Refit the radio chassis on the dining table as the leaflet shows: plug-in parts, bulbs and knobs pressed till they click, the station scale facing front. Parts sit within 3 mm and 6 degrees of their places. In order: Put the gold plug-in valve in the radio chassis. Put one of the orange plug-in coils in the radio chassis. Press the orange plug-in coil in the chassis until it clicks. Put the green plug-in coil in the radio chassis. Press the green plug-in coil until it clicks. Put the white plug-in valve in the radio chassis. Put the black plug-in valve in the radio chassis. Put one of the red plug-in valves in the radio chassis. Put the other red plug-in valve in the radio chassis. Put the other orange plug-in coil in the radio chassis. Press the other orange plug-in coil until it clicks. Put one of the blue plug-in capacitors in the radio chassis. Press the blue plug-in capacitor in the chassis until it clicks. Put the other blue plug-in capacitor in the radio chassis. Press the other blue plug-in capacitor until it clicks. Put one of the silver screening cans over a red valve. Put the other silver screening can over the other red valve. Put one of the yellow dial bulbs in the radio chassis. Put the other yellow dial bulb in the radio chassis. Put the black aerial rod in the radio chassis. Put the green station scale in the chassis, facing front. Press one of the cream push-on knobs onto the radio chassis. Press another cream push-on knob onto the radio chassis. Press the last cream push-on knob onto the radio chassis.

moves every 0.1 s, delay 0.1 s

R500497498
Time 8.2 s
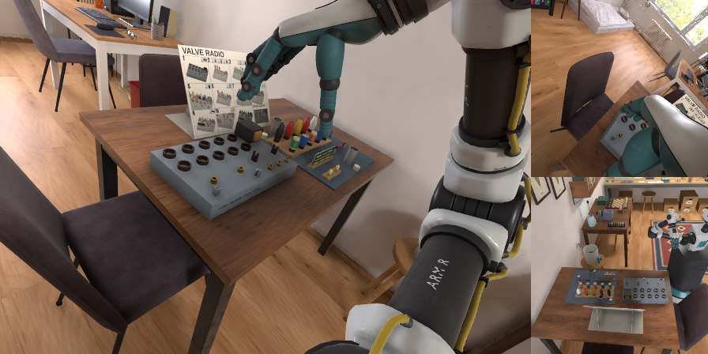C533 R513525330500600500411500545096t515488623i521606624m504606625r487607622l472604602e587537318 E436526

hold
Ri501500500r500489501l500498501
Ri502500500m501500500r500458494l502476507
Ri502500500m502500500r502437467l506446496
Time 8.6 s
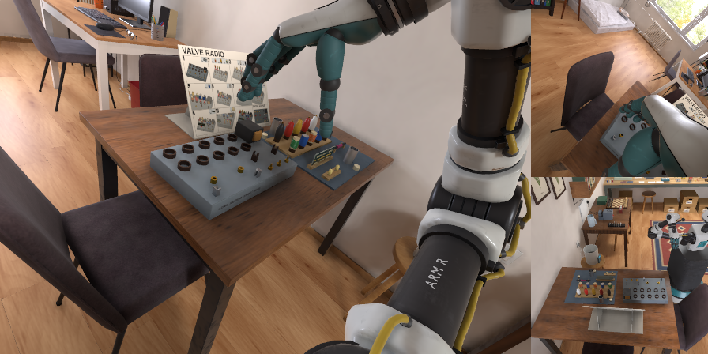C533 R513525330500600500411500545096t515488623i522605624m504606625r487598622l472602604e587537319 E436526

Rm502500500r503451448l507440468
Rr502479458l505463455
Rl501490466
hold
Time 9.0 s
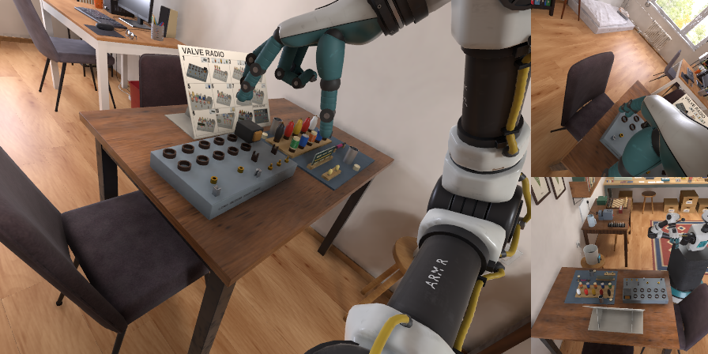C533 R513525330500600500411500545096t515488623i523606624m506606625r490540574l479538576e587537319 E436526

Rr500500498l500502495
R500495498r500500498l500501497e499500502
R501491497r500500498l501500498e499497503
R501485497r500500498e497493505
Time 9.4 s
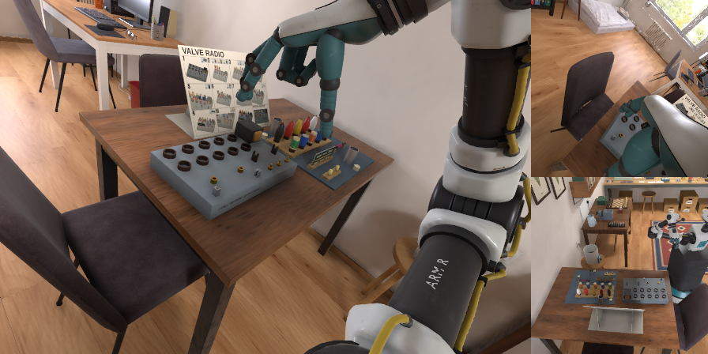C533 R513525330500600500411500545096t515488623i523606624m506606625r490540569l478539561e587537318 E436526

R501479497501500501500r500500498e495489509
R501475497e497483507
R500471497r500501499e509469493
R500467497e519453480
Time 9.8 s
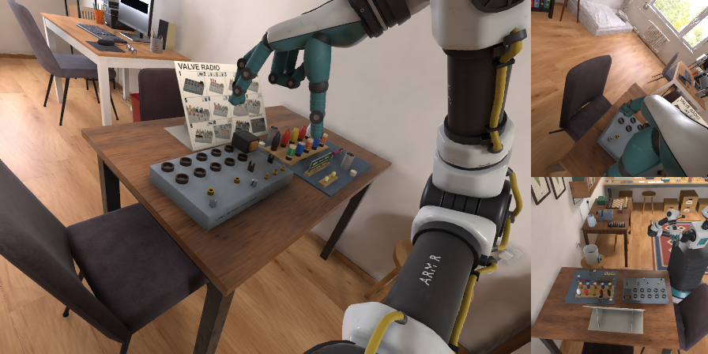C532 R510526332499600501411499545096t515488623i523606624m506606625r490539567l479539560e583539321 E436526

R500468497e515458485
R499472498e504472499
R498475499e499480506
R498475500e500479505
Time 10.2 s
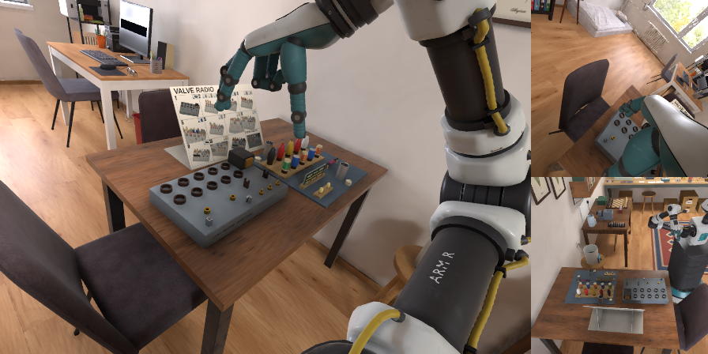C531 R503527335499600501410499544096t515488623i523606624m506606625r490540567l479539560e583534319 E436526

R499474499e502477503
R499475498e499481506
R499475497e501479504
R498474498e503474499
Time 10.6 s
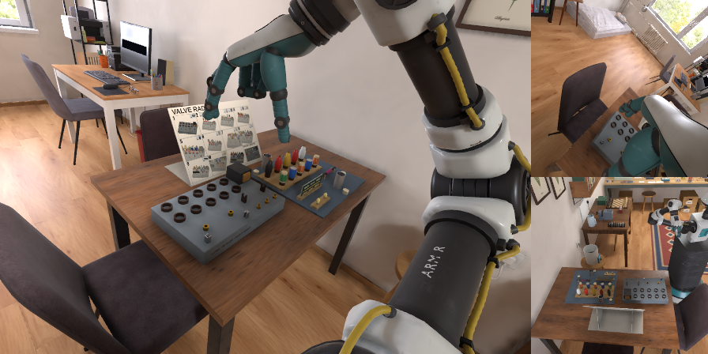C530 R497529338499600501410499544096t515488623i523606624m506606625r490540567l479539560e578535322 E436526

R498474499e502475501
R498474499e502476502
R498475499e503475500
R498475499e503474498
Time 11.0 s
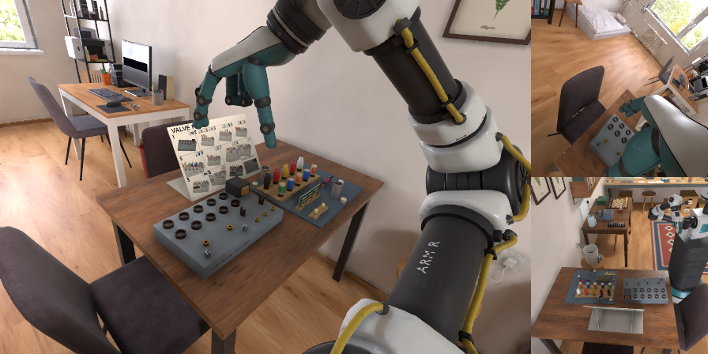C529 R491531340499600501410499544096t515488623i523606624m506606625r490540567l479539560e574536324 E436526

R498476498e502475500
R497476498e502475499
R497476499e503474498
R498476499500500500500e502477500
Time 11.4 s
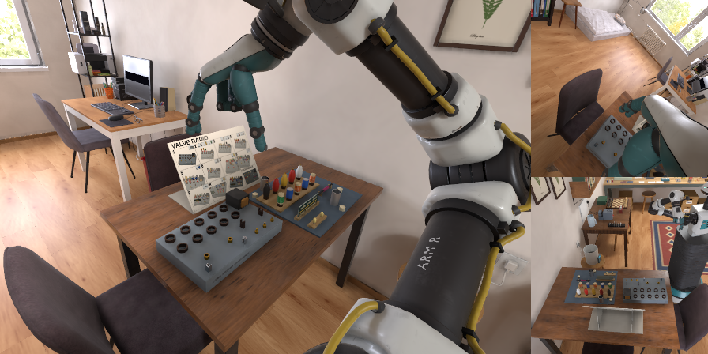C528 R487532342499600501410499544096t515488623i523606624m506606625r490540567l479539560e572534324 E436526

R498477499e501477501
R497477499e501477501
R497476499e501475499
R497476499e501476500
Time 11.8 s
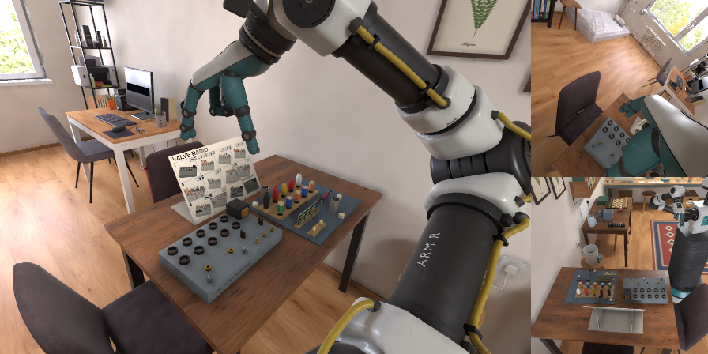C527 R483533344500600500410499543096t515488623i523606624m506606625r490540567l479539560e570531323 E436526

R497479499e498483506
R497483500e494496516
R497489500500500499500e491505519
hold
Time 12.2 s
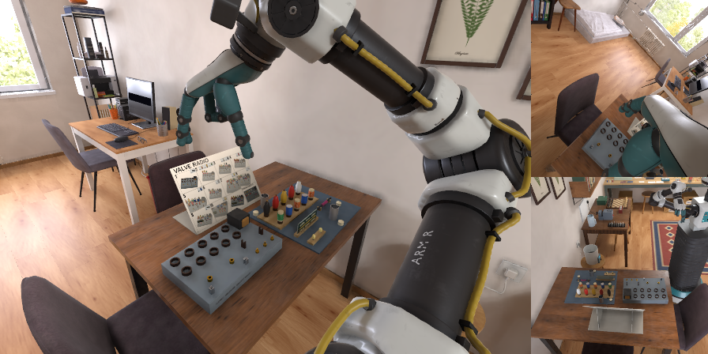C527 R481534345500600500410499544096t515488623i523606624m506606625r490540567l479539560e568531325 E436526

hold
hold
R498496498500500500500
hold
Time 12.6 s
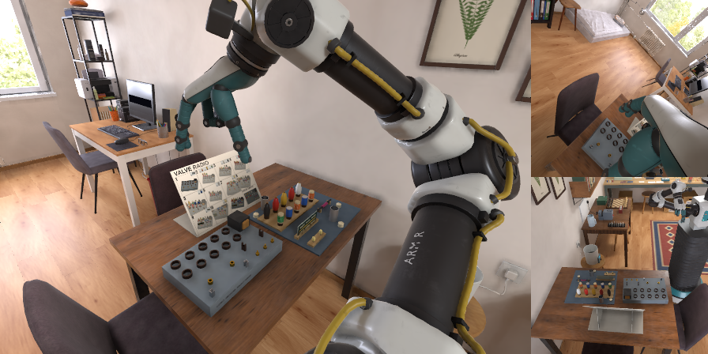C527 R480536345500600500410500543096t515488623i523606624m506606625r490540567l479539560e567534328 E436526

hold
E504507
E517529
E534560
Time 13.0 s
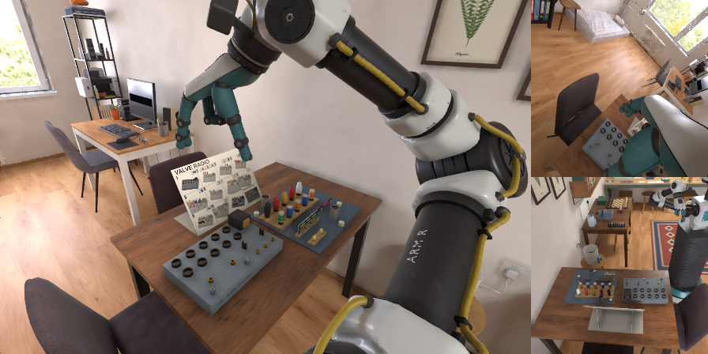C527 R481535346500600500410500544096t515488623i523606624m506606625r490540567l479539560e568533327 E436526

E549586
E554595
E546581
hold
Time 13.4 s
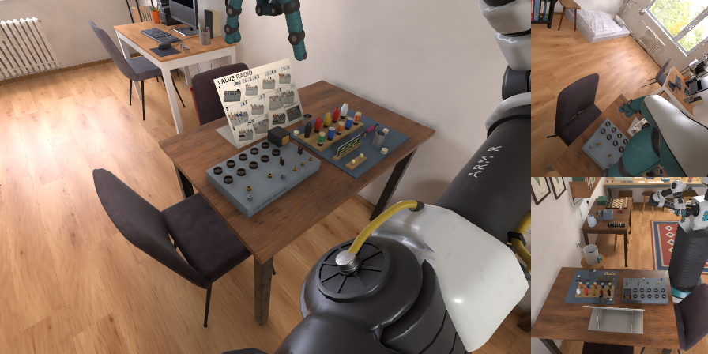C547 R503527350500600500420500560096t515488623i523606624m506606625r490540567l479539560e585525315 E447545

hold
hold
hold
hold
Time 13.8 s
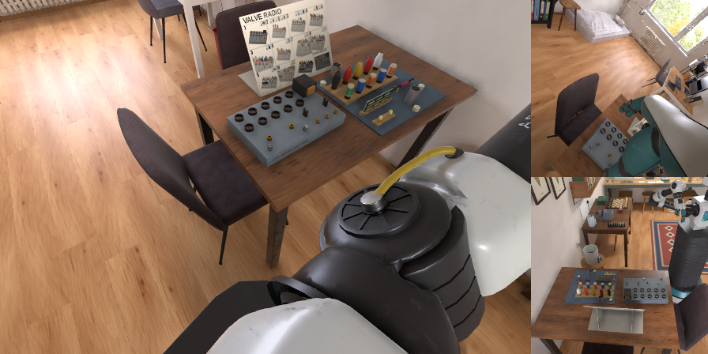C554 R512525351500600500425500566096t515488623i523606624m506606625r490540567l479539560e591523311 E451553

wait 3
B499498500
B498495501
R499498500 B497492502
B496489503
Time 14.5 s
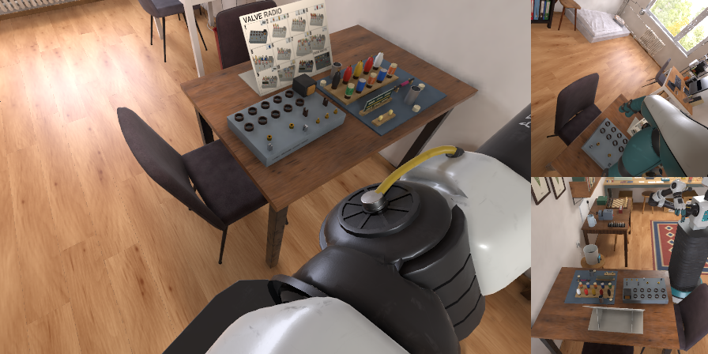C554 R512525352500600500425500566096t515488623i523606624m506606625r490540567l479539560e591523311 E451553

B495486504
B494483505
B493480505
B491477506
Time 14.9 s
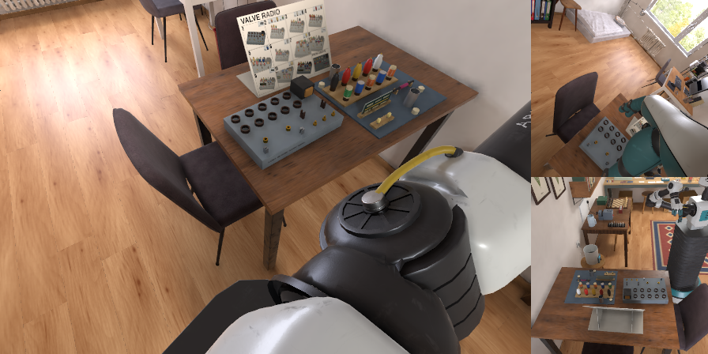C554 R512525352500600500425500566096t515488623i523606624m506606625r490540567l479539560e590524311 E451553

B490475506
B490473507
B489470507
B488467508
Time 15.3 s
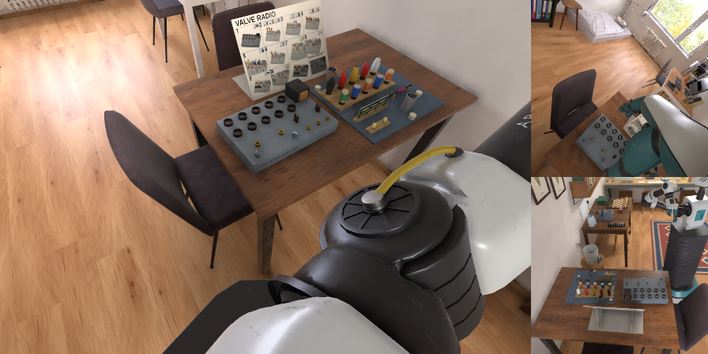C554 R512525352500600500425500566096t515488623i523606624m506606625r490540567l479539560e590523311 E451553

B488465509
B487463510
B486462510
B486461510
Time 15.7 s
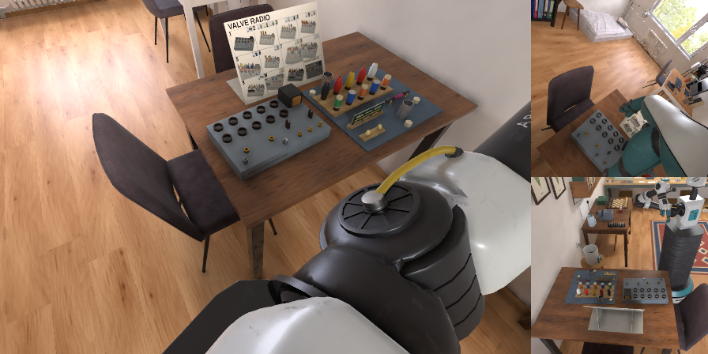C554 R512525352500600500425500566096t515488623i523606624m506606625r490540567l479539560e589523310 E451553

B485460510
B485459510
B484457511
B485456511
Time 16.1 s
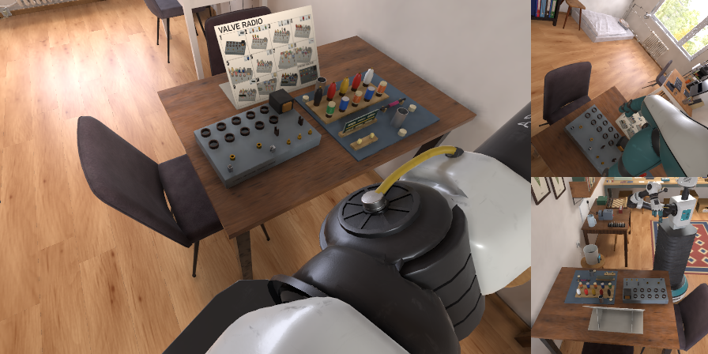C554 R512525352500600500425500566096t515488623i523606624m506606625r490540567l479539560e589523310 E451553

B484456511
B484456511
B484456511
B484456511
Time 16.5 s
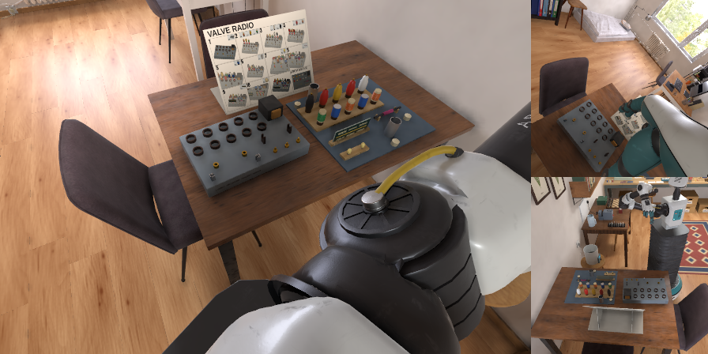C554 R512525352500600500425500566096t515488623i523606624m506606625r490540567l479539560e589523310 E451553

B484456511
B485458511
B485458511
B485460511
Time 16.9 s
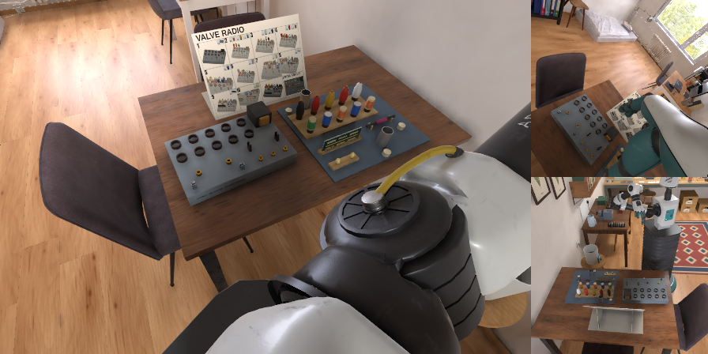C554 R512525351500600500425500566096t515488623i523606624m506606625r490540567l479539560e591523311 E451553

B486461510
B487463509
B487464509
B487466509
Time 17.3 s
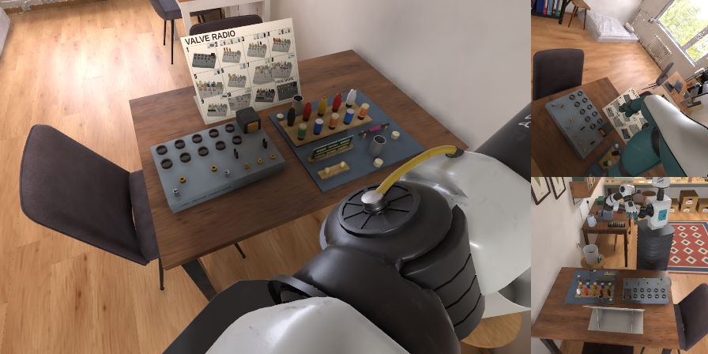C554 R512525351500600500425500566096t515488623i523606624m506606625r490540567l479539560e589523310 E451553

B488468508
B490471507
B491474507
B491476506
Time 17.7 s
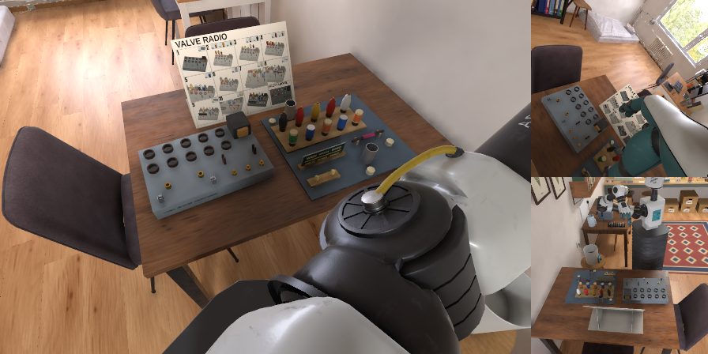C554 R512525351500600500425500566096t515488623i523606624m506606625r490540567l479539560e589523310 E451553

B492479505
B493482505
B494484504
B495487503
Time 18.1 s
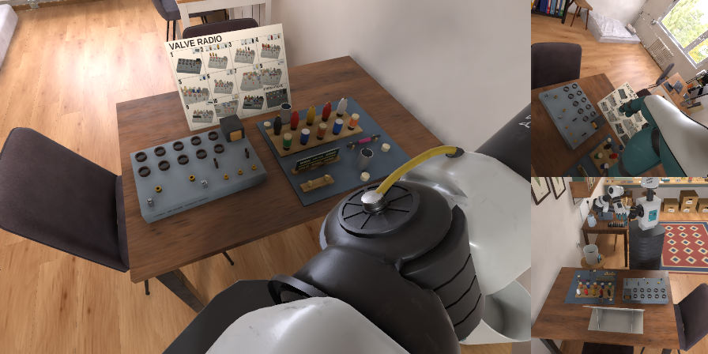C554 R512525351500600500425500566096t515488623i523606624m506606625r490540567l479539560e590523310 E451553

B497490502
B498494502
B499497501
hold
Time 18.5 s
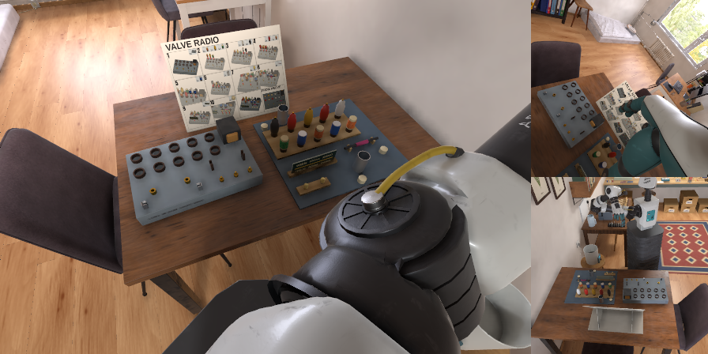C554 R512525351500600500425500566096t515488623i523606624m506606625r490540567l479539560e590523310 E451553

hold
hold
hold
hold
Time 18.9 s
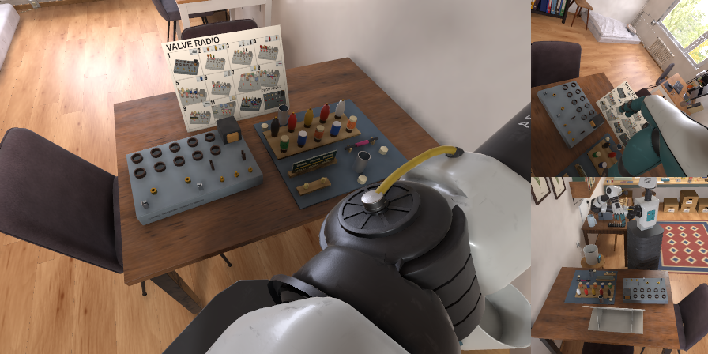C554 R512525351500600500425500566096t515488623i523606624m506606625r490540567l479539560e591523311 E451553

hold
hold
hold
R497497501
R496497506500501501500
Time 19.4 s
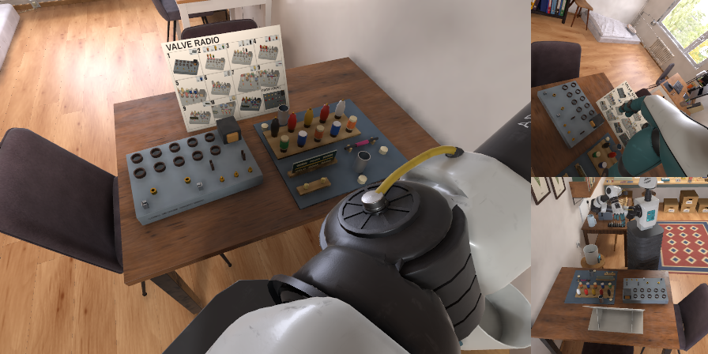C554 R512525351500600500425500566096t515488623i523606624m506606625r490540567l479539560e591523311 E451553

R494496515500502504500
R491496527500504506500
R489497540501507508500
R489500550501509509500
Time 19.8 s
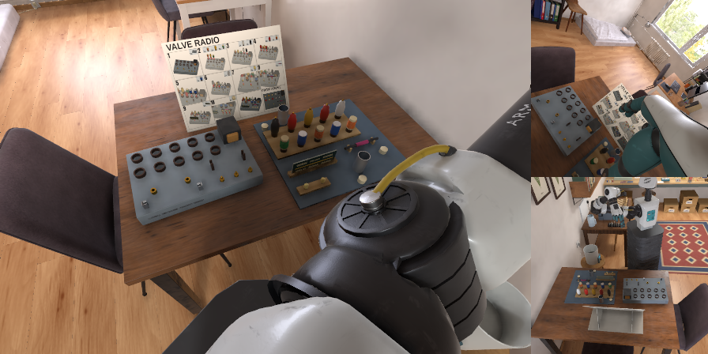C554 R510524357495600500426496568096t515488623i523606624m506606625r490540567l479539560e589525315 E451553

R490505560500511511500
R493513570499514511500
R497524577499517510500
R502537581499519509500
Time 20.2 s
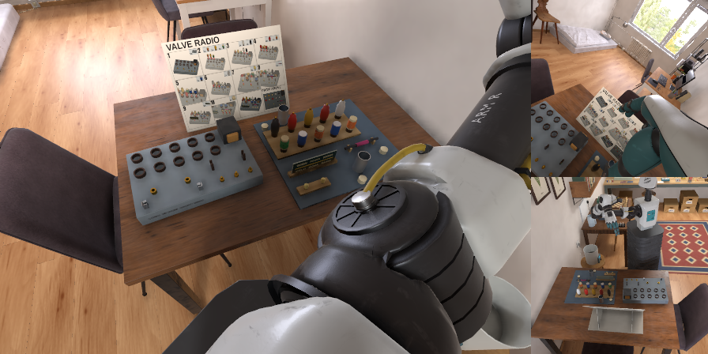C554 R507528384480598501441487580096t515488623i523606624m506606625r490540567l479539560e583532324 E451553

R508550581499520507500e474546528
R514566580498522504500e477545521
R522578572497523500500
R528589561497523497500
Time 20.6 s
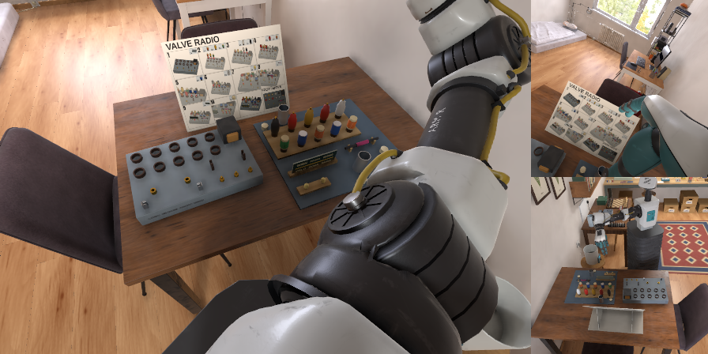C554 R511550416472596504466486593096t515488623i523606624m506606625r490540567l479539560e575548333 E451553

R533597550497522494500
R537597536497519491500
R538595522496517490500
R538590511496515489500
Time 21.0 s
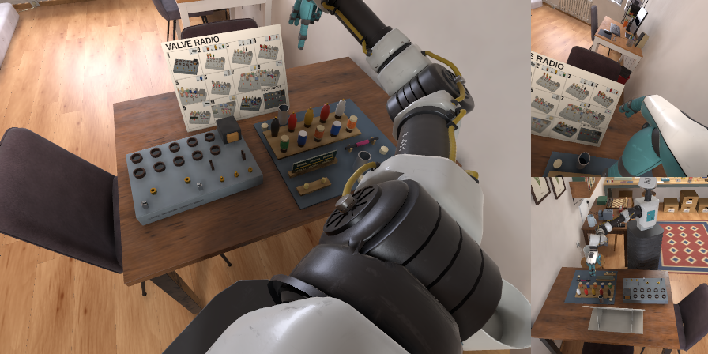C554 R525589435482598505493493600096t515488623i523606624m506606625r490540567l479539560e567566336 E451553

R535578502496512489500
R531565497497509490500
R525550494498506491500
R517534493498504494500
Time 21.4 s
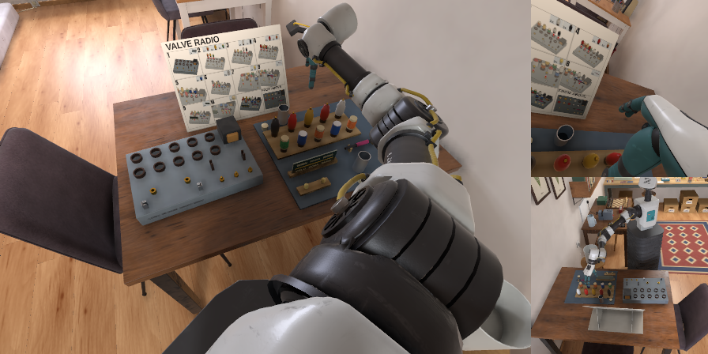C554 R538617436494600502507499600096t515488623i523606624m506606625r490540567l479539560e564579334 E451553

R509517495499503496500
hold
hold
hold
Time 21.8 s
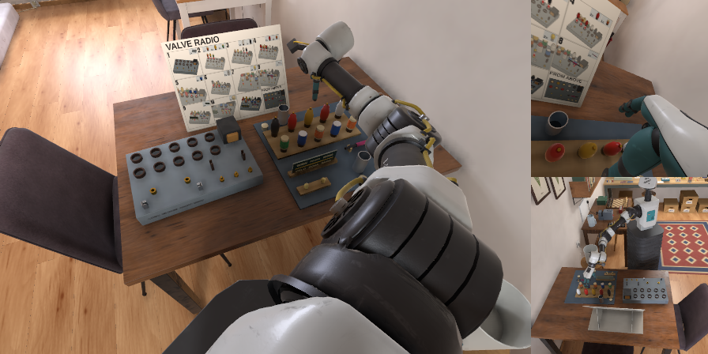C554 R543626435500600500511500599096t515488623i523606624m506606625r490540567l479539560e563584332 E451553

R500498498
Rt500503501i500496501m500496500
R500503498t500512501i500485501m500488500
R500509498m500488500
R499514497t500512500i500489500m500488500
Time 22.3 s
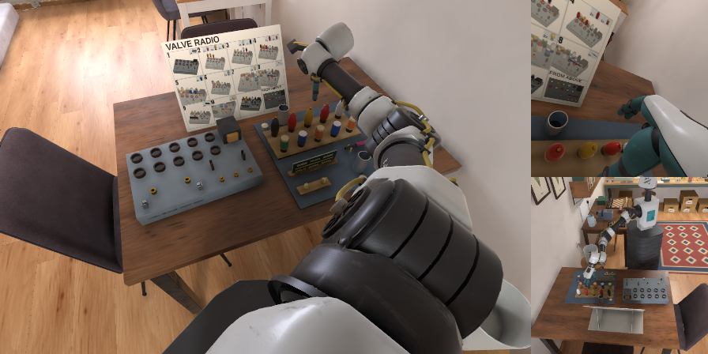C554 R543628435500600500511500599085t515496625i523595626m506598625r490540567l479539560e563584332 E451553

R499515497t500511500i501489500m500488500
R500515498t500513500i500488500m500488500
R500515498500499500500t500513500i500489500m500488500
R499514498t500511500i500495500m500488500
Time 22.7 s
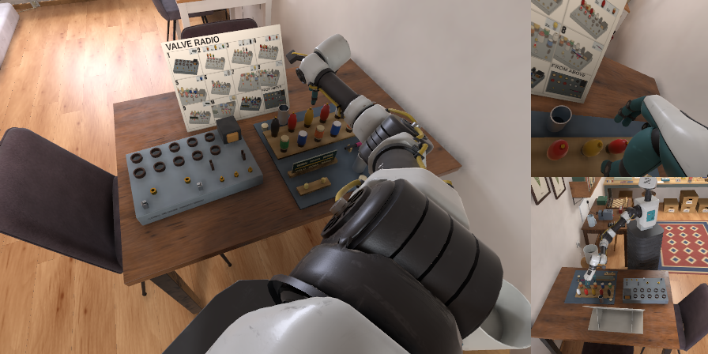C554 R543634435500600500511500599060t515508624i524582626m506585625r490540567l479539560e561587331 E451553

R500515497t500508500i500495500m500495500
R500515497t500502500i500496500m500496500
R500514498t500499500i500499500m500499500
R499509498t500508499i500495499m500494499r500500499l500500499
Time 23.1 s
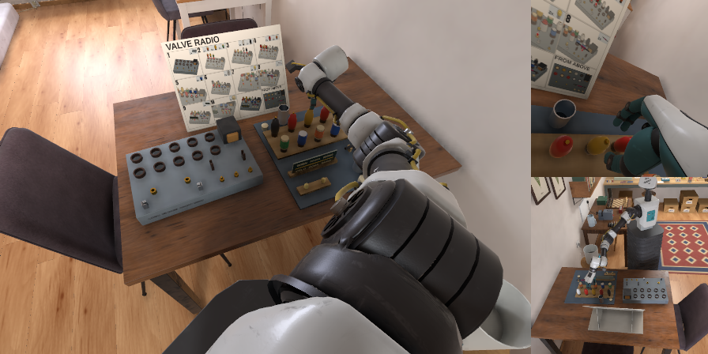C554 R543641435500600500510500600040t515519624i524574626m506574625r490540567l479539560e559591330 E451553

Rt500502500i500499500m500499500
Rt501509498i500495499m500495499r500500499
Rt500498500i500501500m500502500
Rl500500501
hold
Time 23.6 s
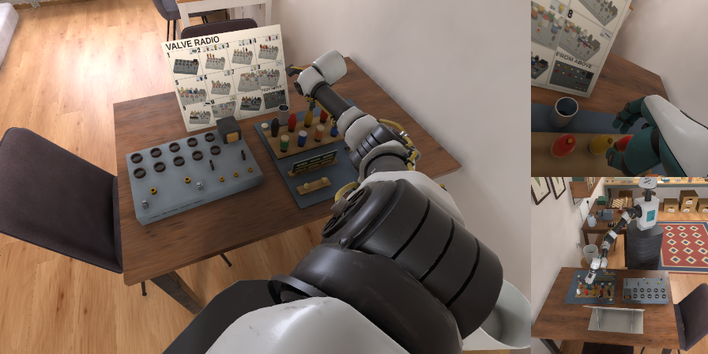C554 R543643435500600500510500600029t516525623i524570625m506570625r490540566l479539559e557592330 E451553

hold
R500497498r500500501
R500496497
R500496497
